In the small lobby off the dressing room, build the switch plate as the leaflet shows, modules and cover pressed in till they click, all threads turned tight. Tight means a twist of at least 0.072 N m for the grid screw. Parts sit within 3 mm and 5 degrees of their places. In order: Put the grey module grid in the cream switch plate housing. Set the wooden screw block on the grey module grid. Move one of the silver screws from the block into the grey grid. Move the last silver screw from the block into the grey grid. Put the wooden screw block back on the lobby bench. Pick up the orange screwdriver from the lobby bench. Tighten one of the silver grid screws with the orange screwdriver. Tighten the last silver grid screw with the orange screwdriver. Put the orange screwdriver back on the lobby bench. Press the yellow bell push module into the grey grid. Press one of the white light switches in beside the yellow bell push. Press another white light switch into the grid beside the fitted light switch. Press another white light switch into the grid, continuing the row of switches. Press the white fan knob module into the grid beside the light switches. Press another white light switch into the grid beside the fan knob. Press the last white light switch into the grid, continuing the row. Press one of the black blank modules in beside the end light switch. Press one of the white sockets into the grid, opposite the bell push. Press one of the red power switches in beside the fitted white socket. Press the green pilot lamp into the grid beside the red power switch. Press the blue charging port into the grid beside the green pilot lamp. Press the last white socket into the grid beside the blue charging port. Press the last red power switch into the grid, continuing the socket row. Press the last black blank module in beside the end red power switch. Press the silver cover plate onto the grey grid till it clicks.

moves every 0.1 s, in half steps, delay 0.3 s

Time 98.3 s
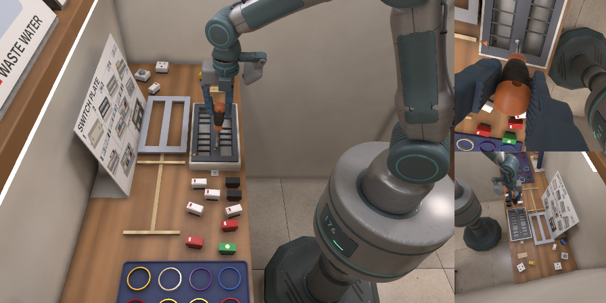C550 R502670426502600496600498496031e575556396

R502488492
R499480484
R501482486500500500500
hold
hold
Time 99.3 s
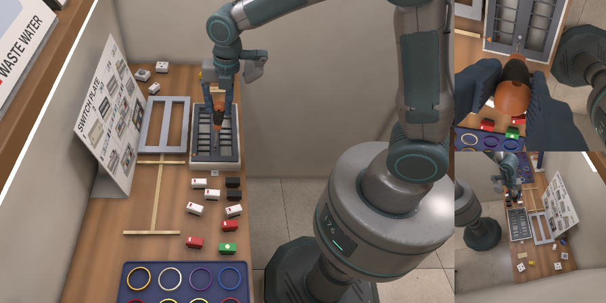C550 R502668424501600495600499495031e577555395

R502510500
R502510498
R502512500
R502512500500498500500
hold
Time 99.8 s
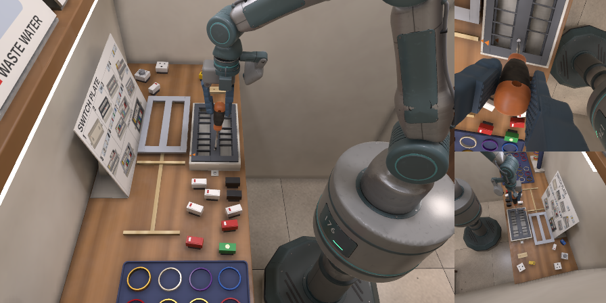C550 R502670426501600495600499495031e575556396

hold
R502508498
R502504500
hold
hold
hold
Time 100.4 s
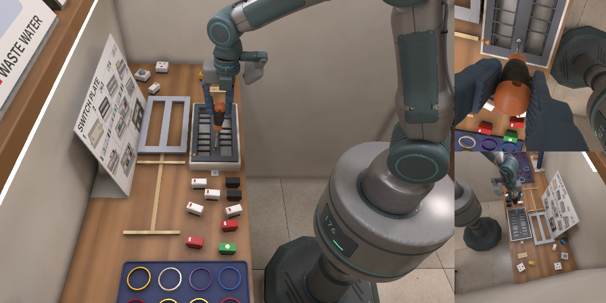C550 R502670426501600495600499496031e575556396

R500504488502546502500
R493504480502592500500
R488504477502612500500
R486504480501612502500
R482504483499612503500
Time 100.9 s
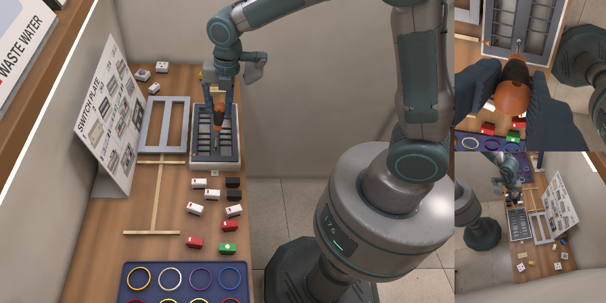C550 R502670425500600495597499475031e576556395

R478504488499612501500
R475504494499612502500
R477504499499612502500
R479504504499612504500
R478504510500614504500
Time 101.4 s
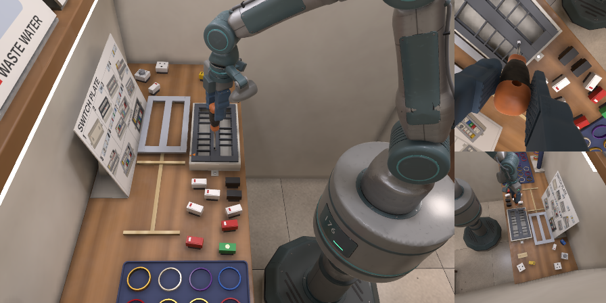C550 R496670421497600498530499405031e574556394

R480504514500614502500
R484504518501608502500
R490504514501584502500
R497504511503560503500
R500504510502548504500
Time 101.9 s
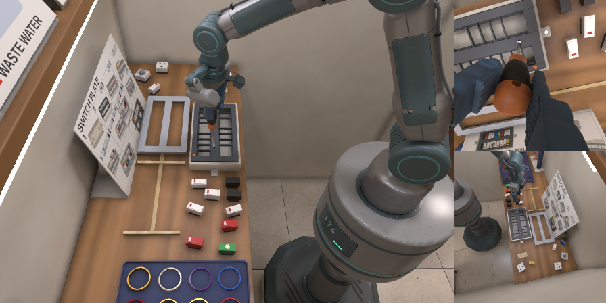C550 R490670423497600502435499424031e570559395

R499504509501546503500
R500504509502546501500
R501504509502544501500
R503504509501544502500
R504504511502544502500
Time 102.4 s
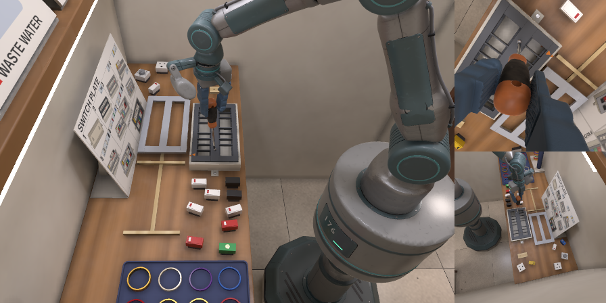C550 R489670426498600504405499467031e568560396

R505504511502546502500
R505504510502546502500
R506504510502546502500
R507504509502544502500
R506504509502544502500
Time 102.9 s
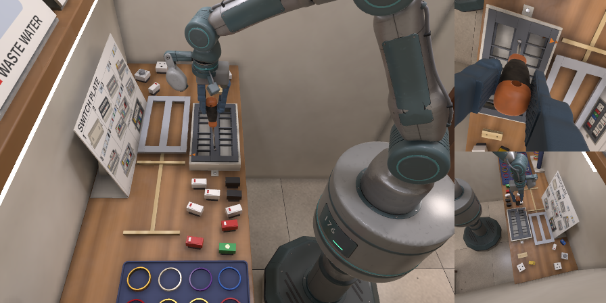C550 R489670429500600504400499507031e567560397

R508504508502546501500
R509504507503546501500
R511504508501544502500
R511504507501544502500
R512504507503546501500
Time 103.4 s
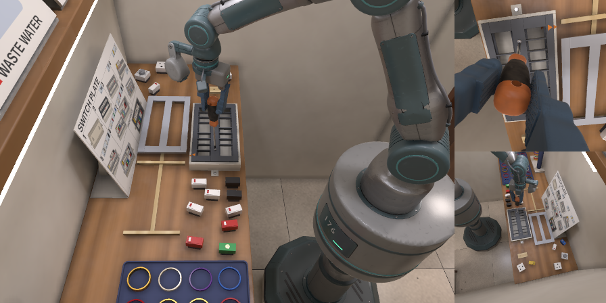C550 R490670431501600504411499546031e567561398

R511504504503546500500
R513504505501544501500
R512504505501544501500
R514504505502546501500
R512504503502546501500
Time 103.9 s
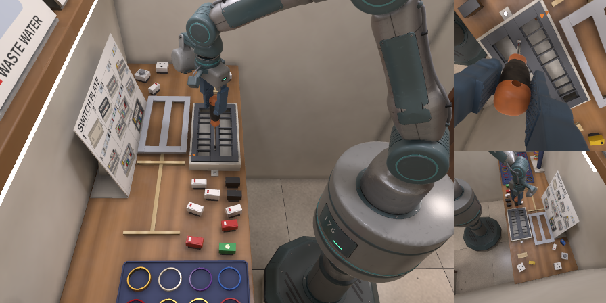C550 R492670433503600503436499577031e567561399

R513504500502546501500
R513504499502546501500
R515504499502544501500
R515504499502544500500
R512504498502542500500
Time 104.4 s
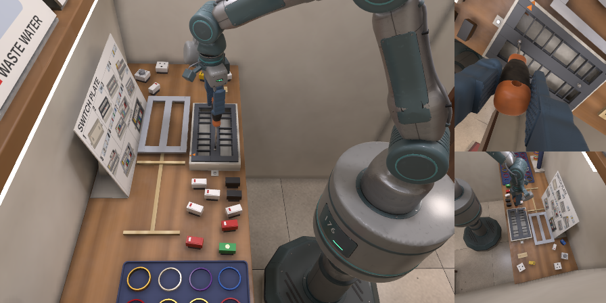C550 R494670434504600502472500596031e568560399

R510504499502528500500
hold
hold
hold
R504496498
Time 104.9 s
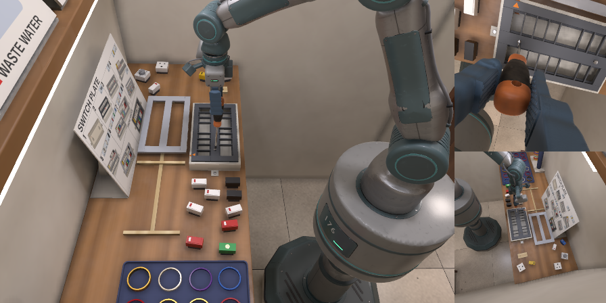C550 R496670434504600501503499600031e569560399

R502490498502494500500
R494488498500458500500
R484490498500418500500
R478496496500396500500
R478498490500394500500
R481498484500394500500
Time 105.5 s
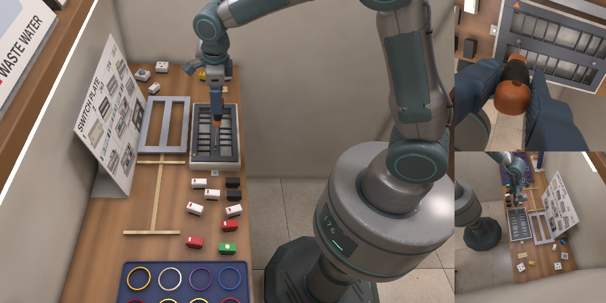C550 R495669434504600502483499599031e569560399

R485496481499394502500
R490496480498392501500
R491496477500392500500
R496496476500394500500
R501496474500394500500
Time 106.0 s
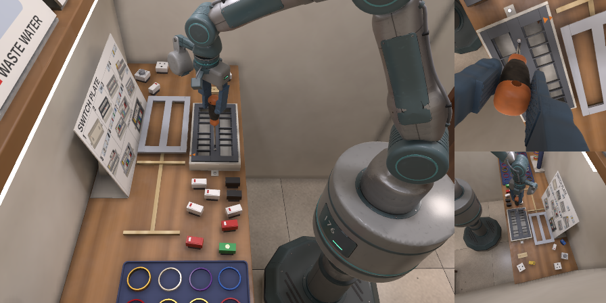C550 R489669431501600505409499542031e568560397

R508496474498392500500
R513496474498392499500
R516496477500392500500
R520498480500392500500
R524496485500392500500
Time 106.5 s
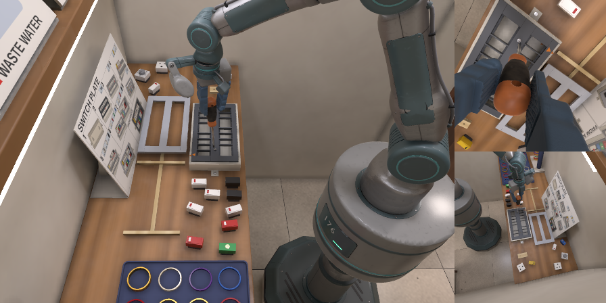C550 R489669425496600503415499447031e570558394

R524498489499400498500
R517504494499436498500
R508512497
hold
hold
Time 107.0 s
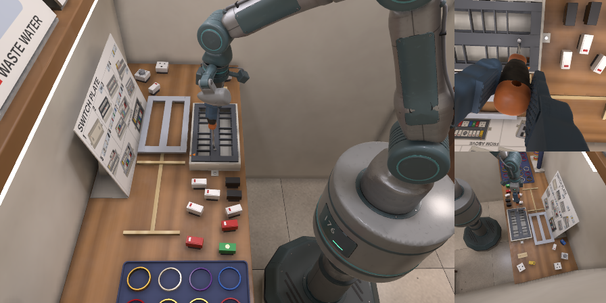C550 R494669421495600499491499400031e574556393

hold
R504504500
R504504500500506500500
R502504500500522500500
R496504500500540500500
R494504503500548500500
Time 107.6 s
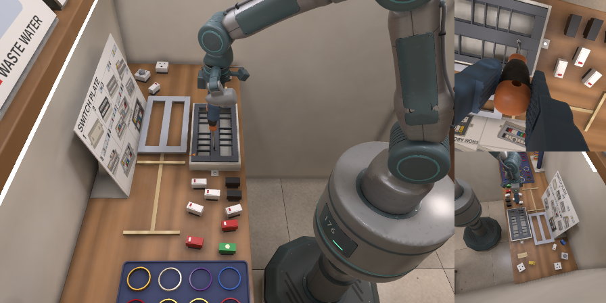C550 R494670421495600499494499400031e573557394

R493504503500548500500
R495504504500548500500
R493504505500550500500
R495504507501550502500
R495504508501550502500
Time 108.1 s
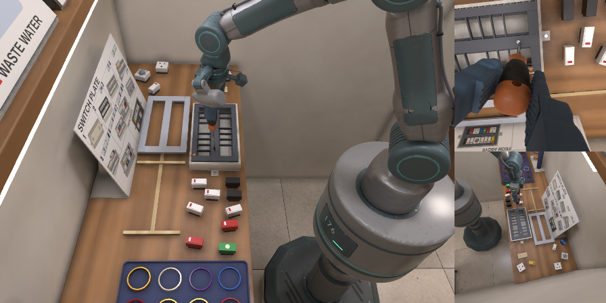C550 R492670421496600501457499410031e572557394

R496504508501548502500
R497504508501548502500
R499504510500548500500
R500504510500550500500
R500504510502550501500
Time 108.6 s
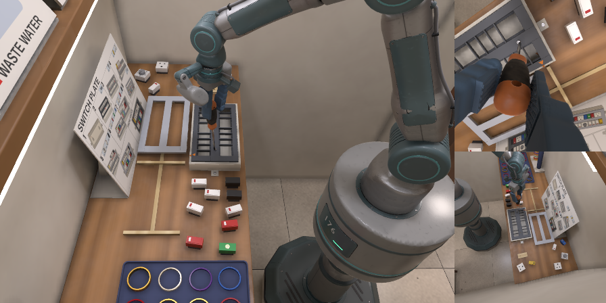C550 R490670423496600503423499436031e570558394

R501504510502550501500
R501504512502548501500
R502504511500548500500
R503504511502548501500
R502500511502550502500
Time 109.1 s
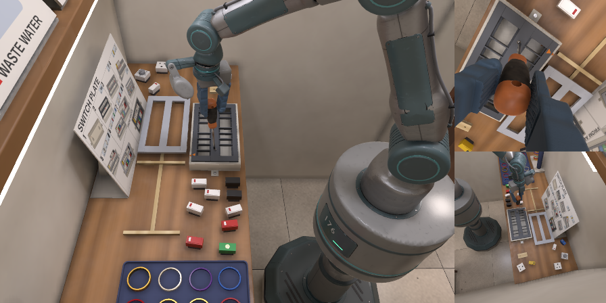C550 R489670426498600504403499475031e568559395

R503498510500548502500
R504498510500548502500
R505498510502548502500
R506498509502546502500
R506498507501536502500
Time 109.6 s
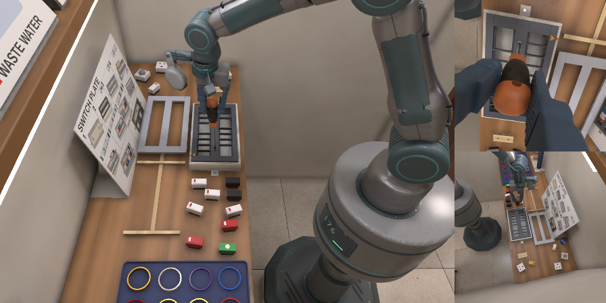C550 R489671429501600504402500518031e567561397

R506498504501524502500
R504496498500500500500
hold
hold
hold
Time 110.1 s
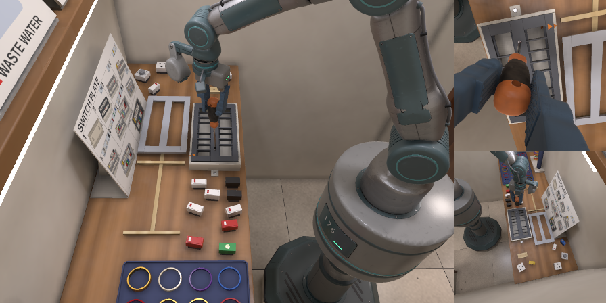C550 R490671431502600504409500542031e566561398

hold
R504498500500502500500
R505500502501506502500
R506500504501516502500
R507500506502528499500
R508500507502536499500
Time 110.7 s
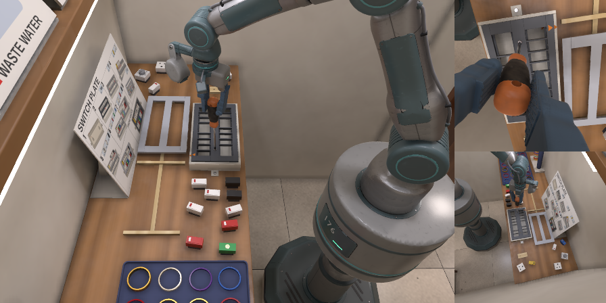C550 R490671431501600504409500541031e567561398

R502496499500494500500
hold
hold
R504498498
hold
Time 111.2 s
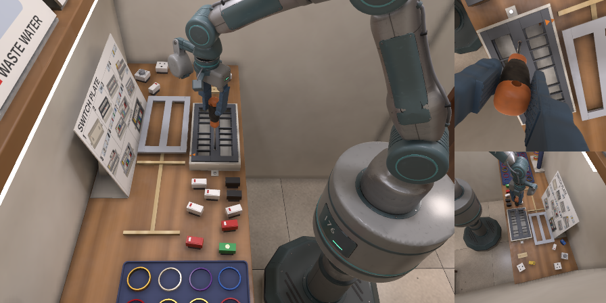C550 R490671431501600503412500548031e567561398

R504496498
R503490496
R503482496503498501500
R503476496503492501500
R502476499500478500500
